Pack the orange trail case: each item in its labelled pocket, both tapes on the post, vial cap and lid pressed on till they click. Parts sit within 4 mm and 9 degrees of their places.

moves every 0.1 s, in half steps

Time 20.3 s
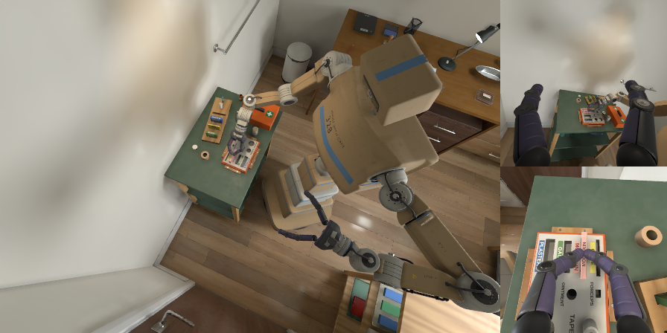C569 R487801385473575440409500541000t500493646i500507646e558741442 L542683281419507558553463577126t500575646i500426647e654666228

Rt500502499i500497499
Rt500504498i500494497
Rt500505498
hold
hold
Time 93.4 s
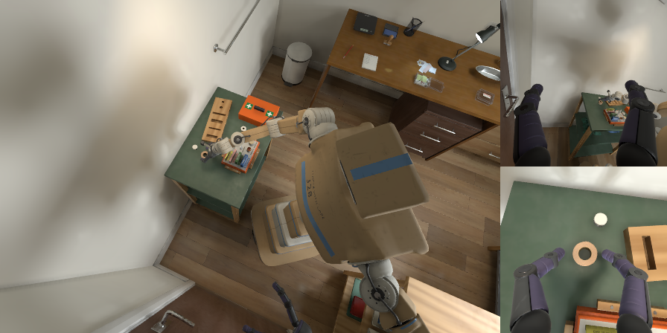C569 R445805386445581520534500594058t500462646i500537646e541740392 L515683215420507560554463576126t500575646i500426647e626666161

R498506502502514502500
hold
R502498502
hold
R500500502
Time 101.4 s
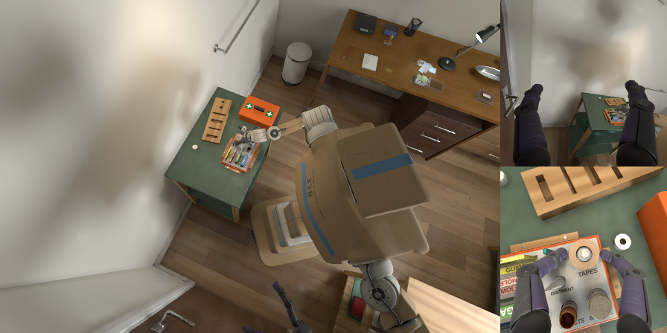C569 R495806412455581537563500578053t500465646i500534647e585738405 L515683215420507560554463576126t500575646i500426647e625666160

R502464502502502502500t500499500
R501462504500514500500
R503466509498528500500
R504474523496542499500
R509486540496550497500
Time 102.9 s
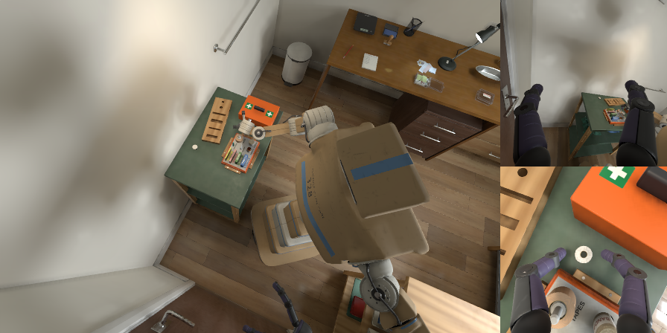C569 R501807433494584553599500511055t500464646i500535647e568744397 L515683215420507560554463576126t500575646i500426647e626666161

R500500502t500505500i500495500
R500510502
R502520502498502502500t500501500i500499500
R504524501t500504499i500494499
R504524499t500500501i500499500
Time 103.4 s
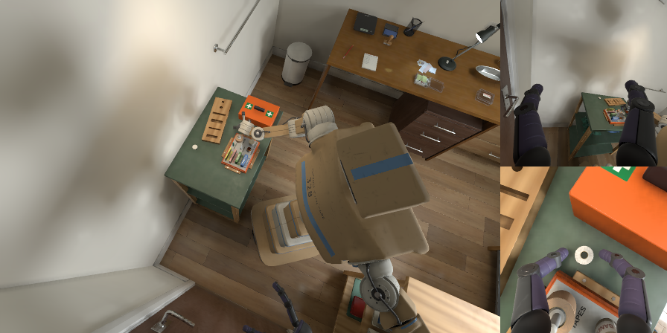C569 R501811433494585552599501510048t500468646i500532646e568746394 L515683215420507560554463576126t500575646i500426647e625666161

R502520500t500504500i500494499
R502518500t500500501i500501500
hold
R502502500t500499500
hold
hold
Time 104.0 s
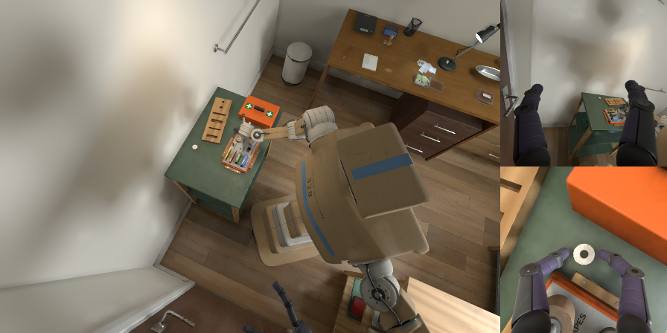C569 R501815433494585553599501510044t500469646i500530646e567746392 L515683215420507560554463576126t500575646i500426647e625666161

R502502500t500505500i500496501
R502504502
Rt500505500i500496500
Rt500505500i500495500
Rt500505500i500495500
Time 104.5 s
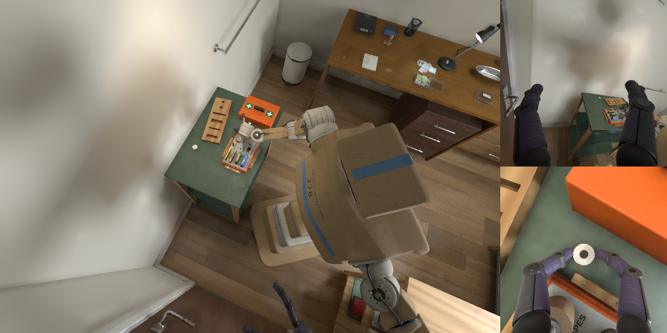C569 R501815433494585553599501510034t500476646i500527647e567746392 L515683215420507560554463576126t500575646i500426647e625666160

Rt500505500i500495500
Rt500505500i500495500
Rt500502499i500497499
Rt500504498i500492498
R502500500t500507497i500487496
R502494500t500509497i500485496
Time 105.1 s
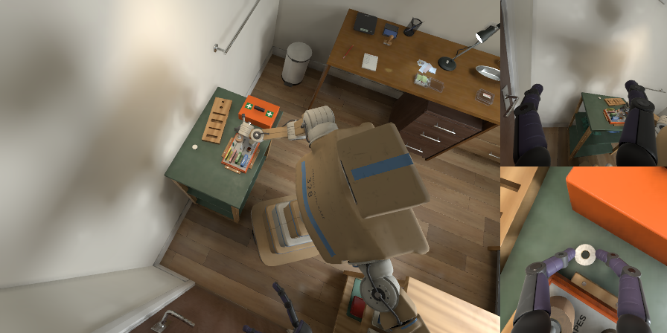C569 R501815433494585553599501510029t500479646i500525646e567746392 L515683215420507560554463576126t500575646i500426647e625666160

R502484500500498500500t500507498i500488497
R502468500500496500500t500504499i500493499
R500456498500494500500t500503499i500495499
R498438489500488500500
R494426475500484500500t500504499i500493498
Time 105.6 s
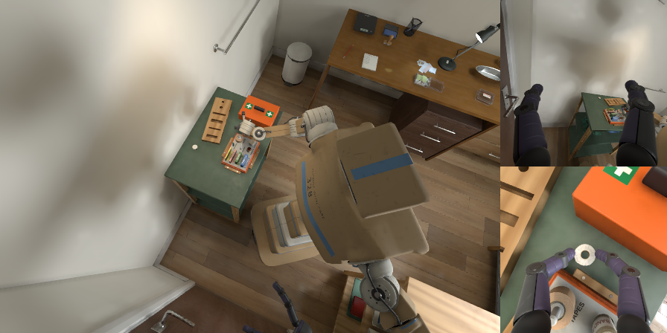C569 R501807432491585552599501515030t500479646i500525647e570745396 L515683215420507560554463576126t500575646i500426647e625666161

R488430453500480500500
R483446436500480500500t500505499i500492498
R480466428500482500500t500507498i500491498
R482482430500486500500i500490497
R487500447498488498500t500508497i500489497
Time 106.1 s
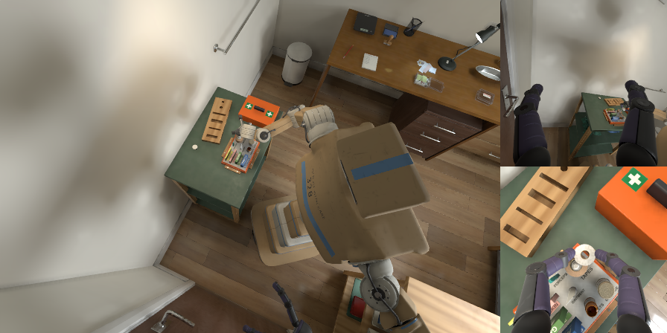C569 R496795417483584551595501531029t500479646i500525646e567738408 L515683215420507560554463576126t500575646i500426647e625666160

R493510468498488500500t500509497i500487496
R498508486498492500500t500507498i500489497
Rt500504499i500493499
Rt500503499i500495499
hold
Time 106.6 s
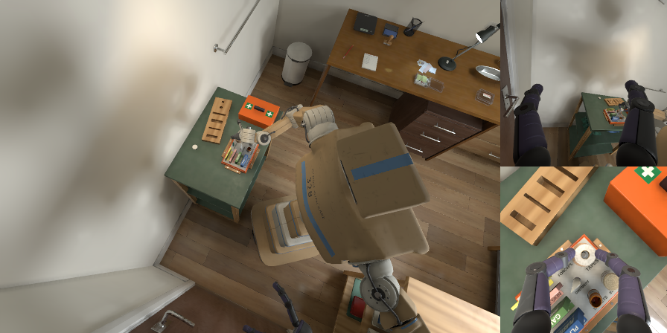C569 R495796412481585549593500536029t500479646i500525647e566738407 L515683215420507560554463576126t500575646i500426647e626666161

hold
R500500502
R498502502
R498502502
R500504500
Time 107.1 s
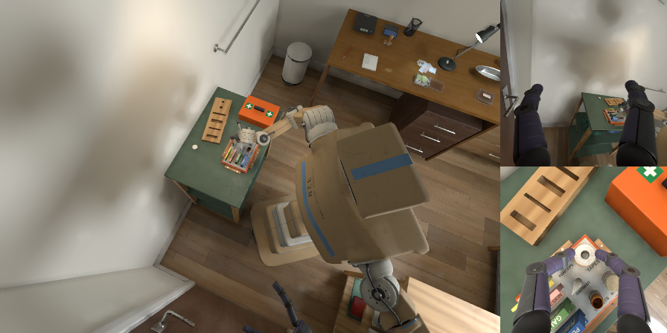C569 R494797412481585549593500536030t500479646i500525647e566739406 L515683215420507560554463576126t500575646i500426647e625666161

R502506500
R502508500
R502510502
R502510500
R502508500
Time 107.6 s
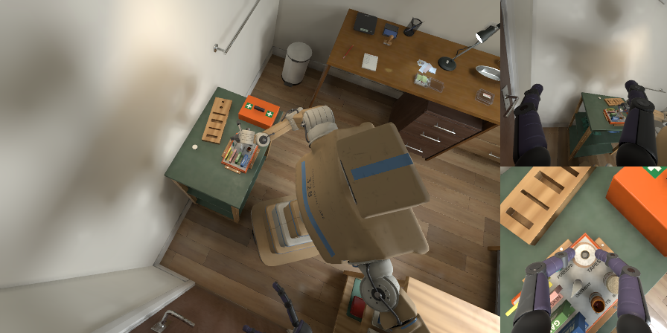C569 R495800412481585549593500536030t500479646i500525647e566740405 L515683215420507560554463576126t500575646i500426647e625666161

R502508500
R502508502
R502508502
R502508500
R502508500
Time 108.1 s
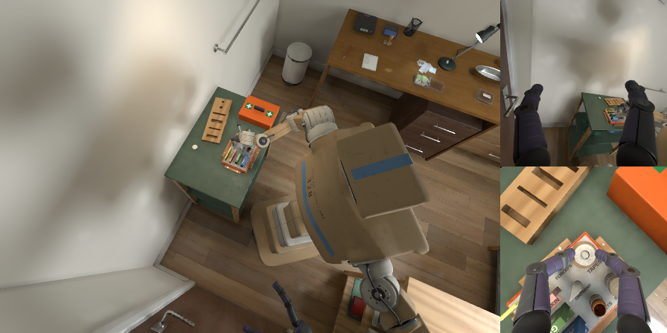C569 R495802412481585549593500536030t500479646i500525647e567741403 L515683215420507560554463576126t500575646i500426647e625666161

hold
R502498500t500505498i500493498
Ri500492498
hold
R502498502t500505499
hold
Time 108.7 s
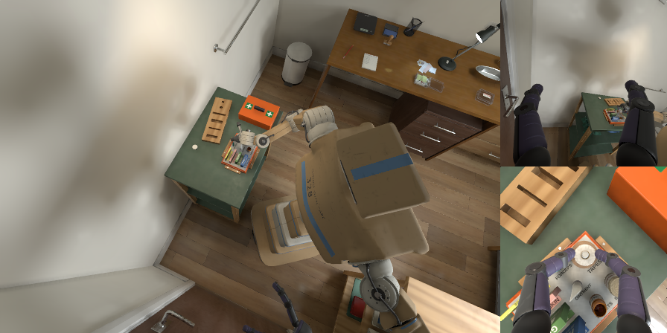C569 R495802412481585549593500536029t500479646i500525646e567741403 L515683215420507560554463576126t500575646i500426647e625666160

hold
R500496502t500504499i500494499
R500494502t500502500i500498500
Rt500499500i500501500
R502494500t500497500i500503500
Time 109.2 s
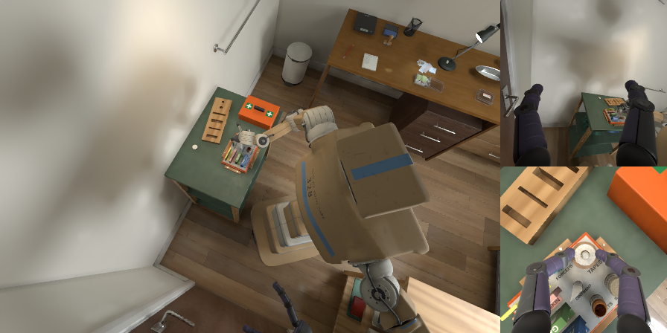C569 R494802412481585549593500536031t500478646i500526647e567741403 L515683215420507560554463576126t500575646i500426647e625666161

R502490500t500495500i500504500
R502482500
R502468500t500496500i500501500
R502454500t500497500
R502440502
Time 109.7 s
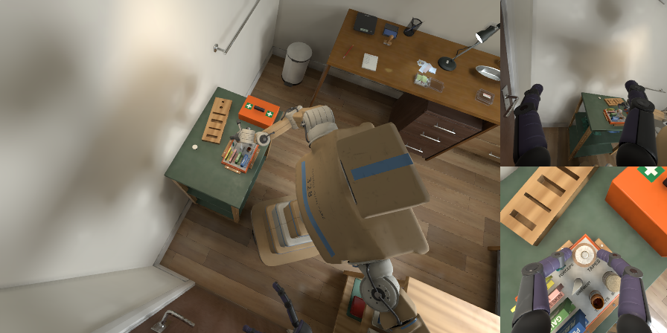C569 R494796412480585549593500536040t500472646i500529647e565738407 L515683215420507560554463576126t500575646i500426647e625666161

R502432502
R502436502
R502450500
R502470500
hold
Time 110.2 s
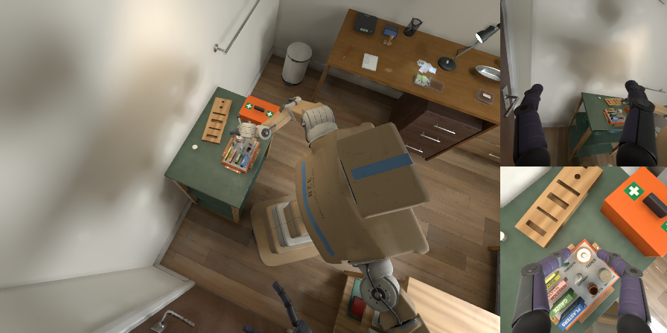C569 R495783412480585549593500536041t500471646i500529647e563732414 L515683215420507560554463576126t500575646i500426647e625666161

hold
hold
R502504502 L502502500
R502516502e498516502 L502516500e498508502
R502532500e497532504 L502532500e496522501
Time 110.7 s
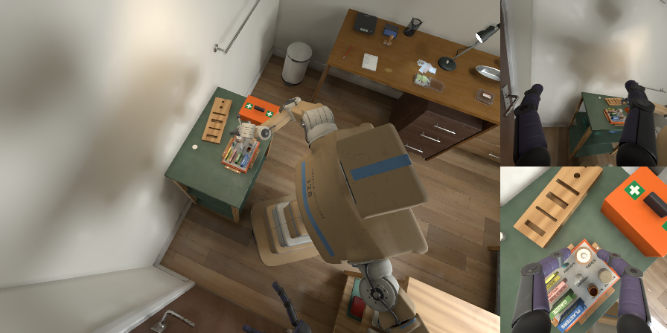C569 R495785412481585549593500536041t500471646i500529647e563733414 L515685215420507560554463576126t500575646i500426647e625666160

R502542500e497542504 L504542503e496532501
R502538500e498540502 L504538503e498532502
R502530500e497532504 L504528503e498526502
L502510500e496512501
hold
